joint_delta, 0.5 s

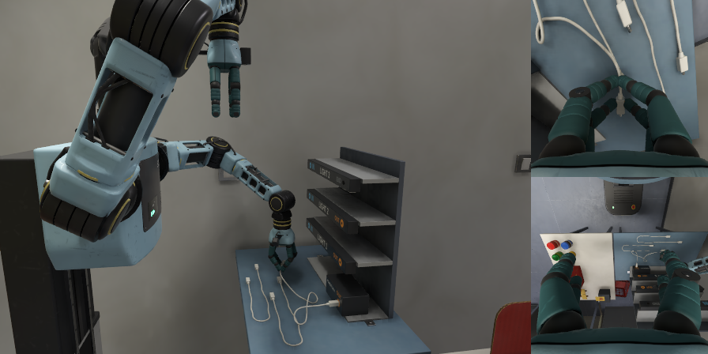R joints 150 22 -90 89 148 -110 -13, 281 -46 575, 0 0 -100, 0 100 0, 112, tips 19 -66 131, 19 66 131, -19 66 131, -19 -66 131. L joints 94 54 -122 98 87 -61 18, 469 281 71, 1 1 -100, -90 44 -1, 0, tips 19 4 131, 19 -7 132, -19 -10 131, -19 13 131. Torso joints 802. Base. Camera 264 -735 564, 14 97 -18, 99 -14 0

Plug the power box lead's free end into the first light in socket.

R500500500501499501500500 L563593480547501466210501t500478487i500534477m500531480r500469481 B500500500
